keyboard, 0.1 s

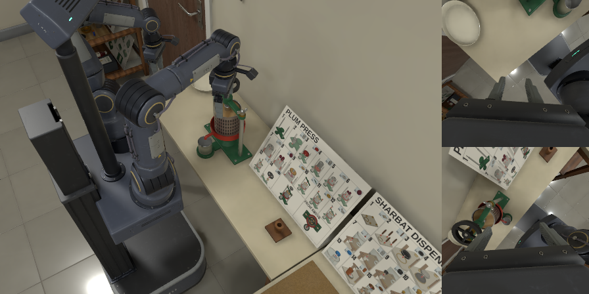R 6 854 881, 0 100 1, -29 1 -96, 104. L -260 984 1206, 0 100 0, -24 0 -97, 43. Base. Camera 1236, -1 78 63, 100 1 0

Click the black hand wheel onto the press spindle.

R> a3 f1 s16 q1
